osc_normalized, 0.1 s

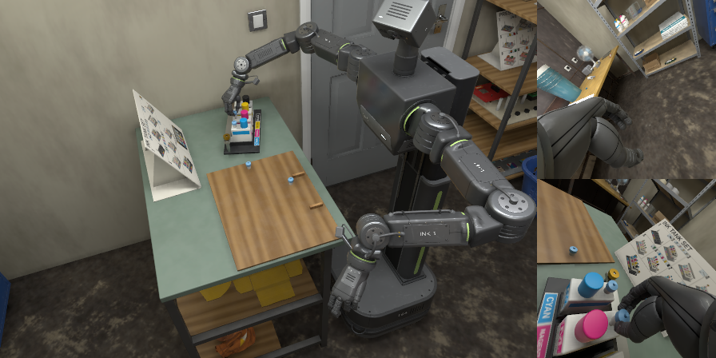R 482 -539 134, 0 0 -100, 87 50 0, 14, tips 11 24 104, 20 49 105, 6 51 106, -9 36 47, -18 35 43. L 471 487 231, 0 0 -100, -82 -57 0, 39, tips 13 -13 105, 20 -65 106, 6 -65 105, -9 -34 56, -18 -33 50. Base. Camera 733 930 1127, -18 -70 -69, -95 31 -7

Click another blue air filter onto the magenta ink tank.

[-0.002, -0.004, 0.000, 0.000, 0.000, 0.000, 1.00, 0.000, 0.000, 0.000, 0.000, 0.000, 0.000, 0.000, 0.000, 0.000, 0.000, 0.000, 0.000, 0.000, 0.000, 0.000, 0.000, 0.000, 0.000, 0.000, 0.000, 0.000, 0.02, 0.000, 0.000, 0.000, 0.000, 0.000, 0.000, 0.000, 0.000, 0.000, 0.000, 0.000, 0.000, 0.000, 0.000, 0.000, 0.000, 0.000, 0.000]
